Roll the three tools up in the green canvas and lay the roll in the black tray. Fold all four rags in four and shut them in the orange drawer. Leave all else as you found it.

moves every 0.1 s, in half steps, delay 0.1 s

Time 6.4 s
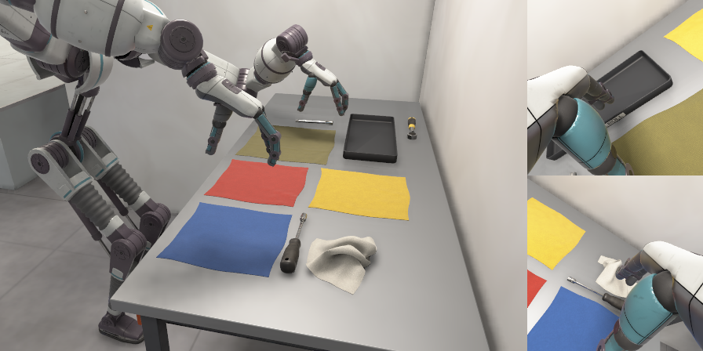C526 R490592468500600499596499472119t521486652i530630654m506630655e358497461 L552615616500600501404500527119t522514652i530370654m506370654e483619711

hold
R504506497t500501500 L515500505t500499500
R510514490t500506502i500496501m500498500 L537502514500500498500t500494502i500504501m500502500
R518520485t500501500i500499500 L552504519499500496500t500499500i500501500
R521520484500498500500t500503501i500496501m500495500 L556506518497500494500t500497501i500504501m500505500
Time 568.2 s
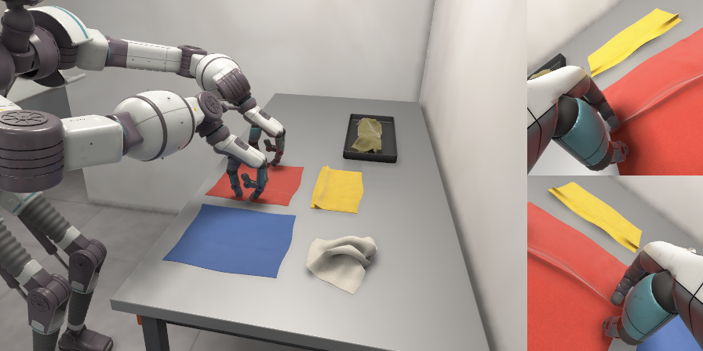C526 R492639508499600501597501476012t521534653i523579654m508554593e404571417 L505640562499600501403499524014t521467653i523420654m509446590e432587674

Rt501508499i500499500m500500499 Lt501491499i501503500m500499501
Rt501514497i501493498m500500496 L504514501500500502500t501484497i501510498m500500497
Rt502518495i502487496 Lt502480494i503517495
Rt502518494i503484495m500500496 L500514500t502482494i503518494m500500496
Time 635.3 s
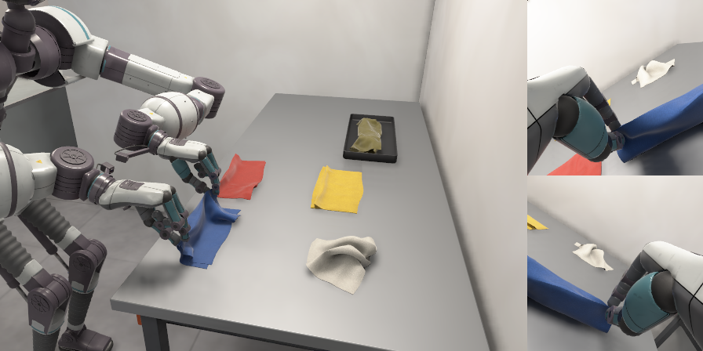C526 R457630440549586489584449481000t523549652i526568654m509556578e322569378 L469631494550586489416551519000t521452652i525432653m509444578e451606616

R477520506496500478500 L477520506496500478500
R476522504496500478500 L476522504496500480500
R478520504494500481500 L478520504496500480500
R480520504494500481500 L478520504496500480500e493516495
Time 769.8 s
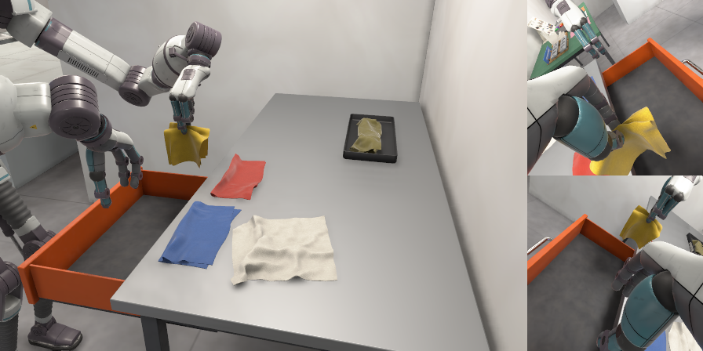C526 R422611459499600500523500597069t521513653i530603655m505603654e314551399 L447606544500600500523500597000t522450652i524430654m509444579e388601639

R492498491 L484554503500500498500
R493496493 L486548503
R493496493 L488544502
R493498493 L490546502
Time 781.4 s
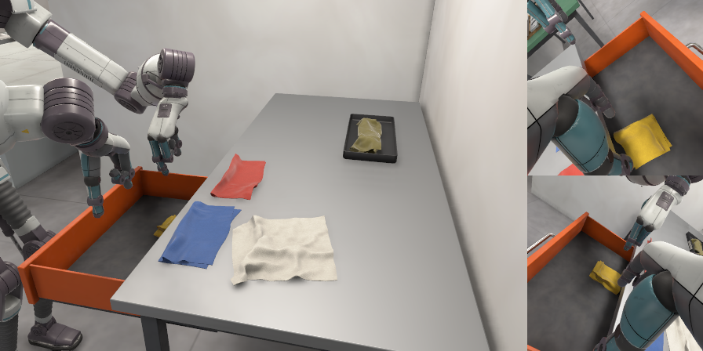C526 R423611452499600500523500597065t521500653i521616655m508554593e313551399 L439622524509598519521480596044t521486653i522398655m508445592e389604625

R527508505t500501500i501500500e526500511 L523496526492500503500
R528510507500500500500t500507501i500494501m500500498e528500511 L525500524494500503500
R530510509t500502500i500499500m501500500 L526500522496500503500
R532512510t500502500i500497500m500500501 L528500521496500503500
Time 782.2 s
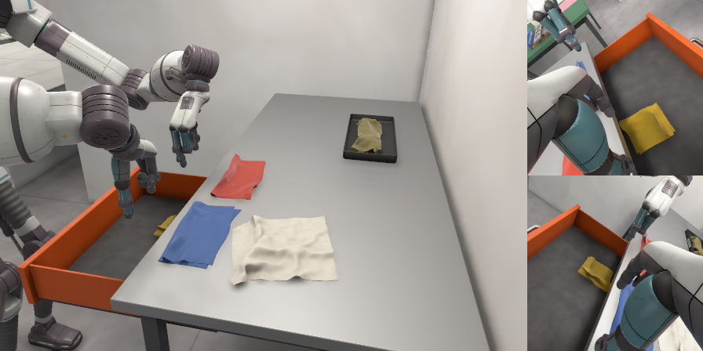C526 R436615456499600500522500598054t522507653i522610655m509555592e326553405 L450621533505599511523488597045t522487653i522397655m508445592e390602630

R541516515t500505500i500495500m500500499 L548502518494500501500
R542518517t500511500i500490501m500499496 L552506517494500503500
R544520516t500501500i500499500m500500501e540504527 L554508517496500503500
R546520518t500498500i500501500m500500502 L555508514496500501500
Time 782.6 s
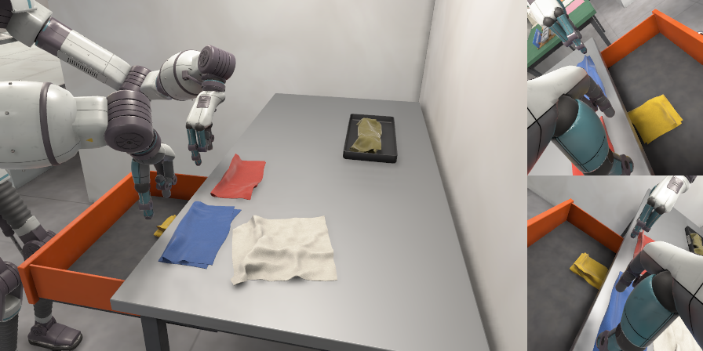C526 R445618459499600499521501598043t522514653i522603655m509554590e334556411 L460622537503600508523492597045t521487653i522397655m508445592e392599629

R548518518 L557508514496500501500
R548522520498500498500t500499500i500499500 L559510514496500501500
R550524519t500501500 L561512513496500501500
R553522521t500502500 L565512512496500501500
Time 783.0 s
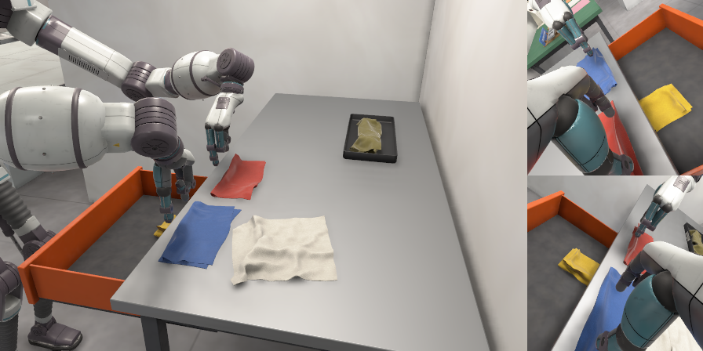C526 R454623463499600499521501598048t522511653i522605655m509554593e344557418 L472624539501600505523495597045t521487653i522397655m508445592e396595626

R553524521i500498500 L565516512496500501500
R548522520t500508500i500493500m500500498 L561514509496500499500
R531514513t500502500i500499500m499500500 L538510505
Rt500499500m500500501
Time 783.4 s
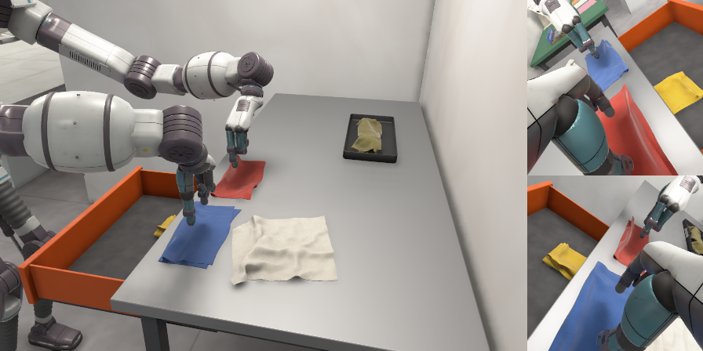C526 R465628467499600499521501598041t522516653i522600655m509554592e354560428 L485627542500600501523499597045t521487653i522397655m508445592e400589620

Rm500500501
hold
L500500500500500500500
hold
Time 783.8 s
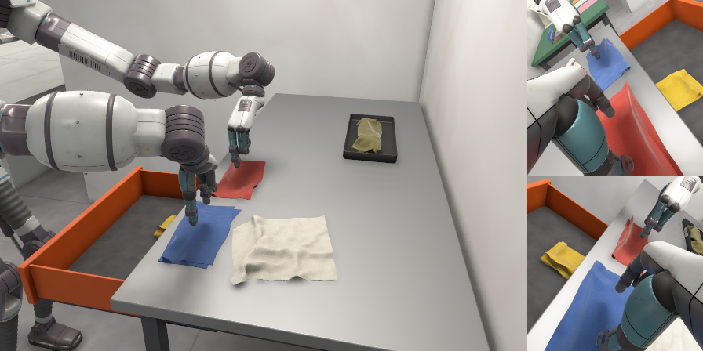C526 R465627467499600498521502598045t522513653i522603655m508554593e355560429 L485627542501600502523498597045t521487653i522397655m508445592e401588619

R502502500
R502502500e502492500
hold
hold
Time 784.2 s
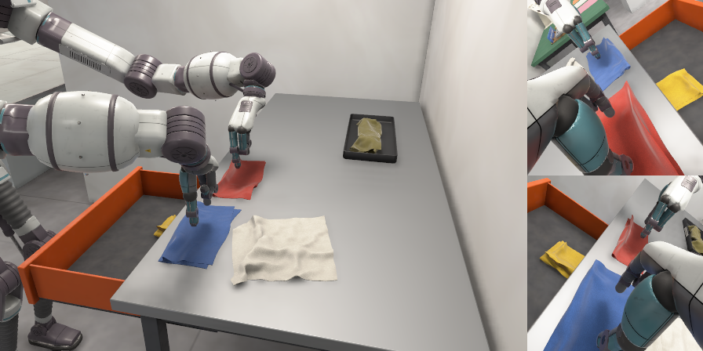C526 R466628467499600498521502598045t522513653i522603655m508554593e355559429 L486627542500600501523498597045t521487653i522397655m508445592e401588619

hold
R500502500 L500504500
R500510498 L502512500500498500500
R500520498 L502522500
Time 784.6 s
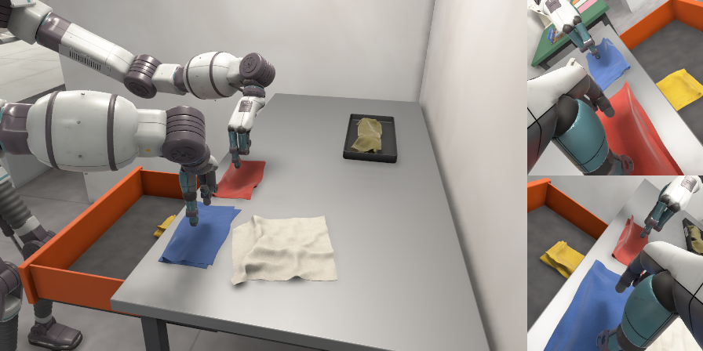C526 R465628467499600498521502598045t522513653i522603655m508554593e355559429 L486628542500600501523498597045t521487653i522397655m508445592e401588619

R500526498 L502528500500498500500
R500522498 L502526498500498500500
R500520498 L502524500500498500500
R500520498 L502524500500498500500
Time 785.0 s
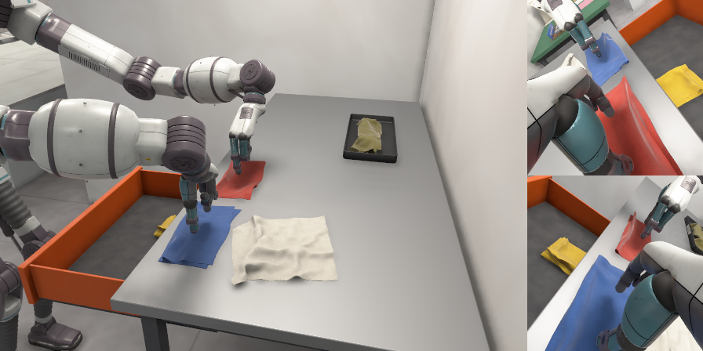C526 R465633467499600498521502598045t522513653i522603655m508554593e355561430 L486633541500600502522498598045t521487653i522397655m508445592e400589618

R500520498 L500522500500496500500
R500518498 L500520500
R500516500 L500516500
R500514500 L502514500
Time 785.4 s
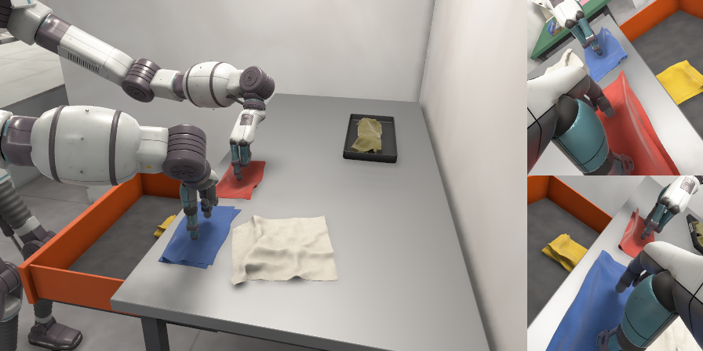C526 R465637466499600498521502598045t522513653i522603655m508554593e355563431 L486637542500600502520498598045t521487653i522397655m508445592e399591618

R500512500500498500500 L500514500
R500512500 L500514502
R500512500 L500512500
R500510500 L500508500
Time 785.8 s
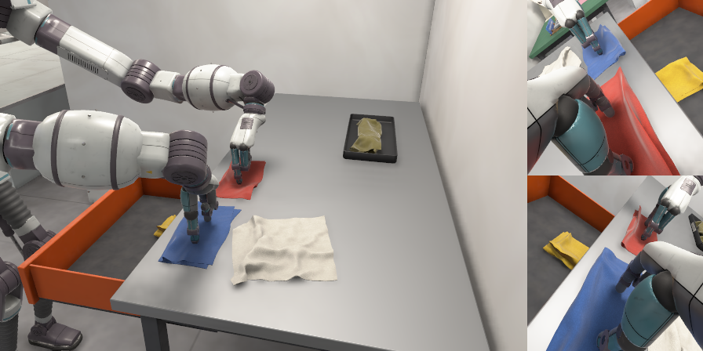C526 R465639466499600499520502598045t522513653i522603655m508554593e356565432 L486640542500600502520498598045t521487653i522397655m508445592e399592617

L500506500
R500506500 Li500499500
Ri500501500
hold
Rt500502500i500499500 Lt500498500i500501500
R500506502t500504500i500496500 L500506498t500496500i500503500
Rt500512499i501489499m500500497 Lt501489500i501510500m500501497
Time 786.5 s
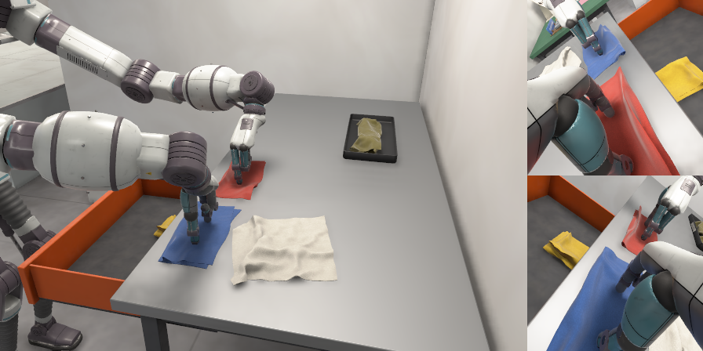C526 R465640466499600499521501598045t522513653i521603655m508554593e356565433 L486640541500600501520499598045t521487653i521397655m508445592e399592617

R501506504t501520498i502481498m500499496 L499506496t501481498i502518498m500501496
Rt502525496i503476496m500500496 Lt502476497i503524497
R503506504t501519497i502482497m500500496 L501506496t501479496i502520496m500500496
Rt501510499i501491499m500500497 Lt501489498i501510498
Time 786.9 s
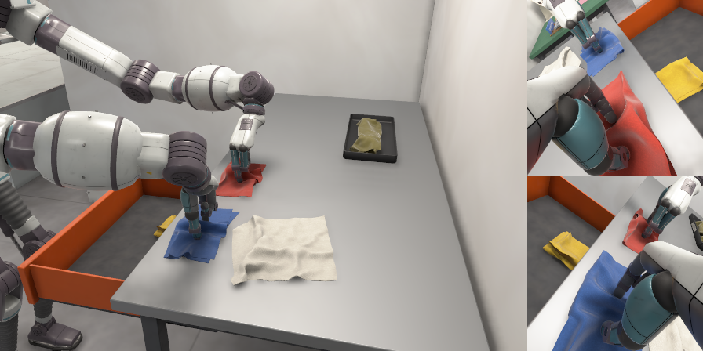C526 R465640467499600499521502598017t522532652i523584653m508554589e356565433 L486640541500600501520499598019t522469652i523414653m508446589e399592617

R503502504t499498501i499502501m500499500 L501502496t500500501i500499501m500500499
R501502504t499490503i498509503m500500503 L499502496t499510503i498491503m500500503
Rt499484503i498514503m500502505 L499502496t499516503i498486503m500501505
R500504502t499490502i499509502m500502504 L499504496t498511502i498491502
